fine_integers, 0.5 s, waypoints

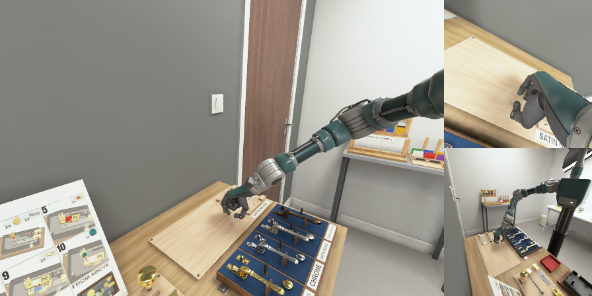R 560 -254 24, 4 24 -97, 99 -15 0, 6, tips 18 32 106, 18 62 108, 7 44 74, -10 40 66, -21 39 59. Base. Camera 302 313 484, 45 -84 -30, -88 -48 1
56038,-25431,2357,-22547,-19353,-2740,631,1750,3167,10626,1803,6240,10772,654,4355,7415,-1012,4028,6617,-2142,3935,5914,0,0,0

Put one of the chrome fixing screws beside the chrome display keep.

56088,-25647,2196,-21533,-18485,-4596,644,1757,3096,10661,1808,6227,10762,572,4366,7376,-1016,4023,6557,-2119,3929,5885,-3,0,0
